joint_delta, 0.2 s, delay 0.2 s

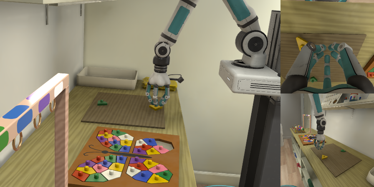R joints -3 27 129 1 24 -35, 455 23 833, 0 0 -100, 80 60 0, 22, tips 0 -19 146, 18 -6 146, 11 15 147, -11 16 146, -18 -6 147. Torso joints 677. Base. Camera 493 1521 1313, 3 -96 -28, -100 -5 7

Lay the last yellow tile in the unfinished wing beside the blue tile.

R621520483498496353501t500500500i500500500m500501500r499501500l500501499 B500500500
